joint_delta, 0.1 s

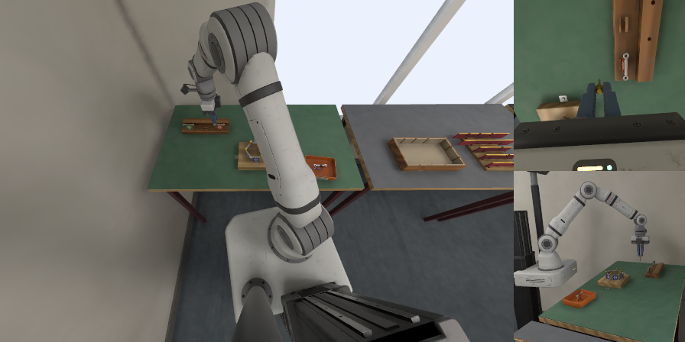R joints -20 37 90 0 53 -58, 613 200 143, 0 0 -100, 98 -21 0, 11. Torso joints 491. Base. Camera -11 136 706, 49 -10 -87, -21 -98 0

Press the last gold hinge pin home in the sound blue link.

R516431622499452484490 B500500500
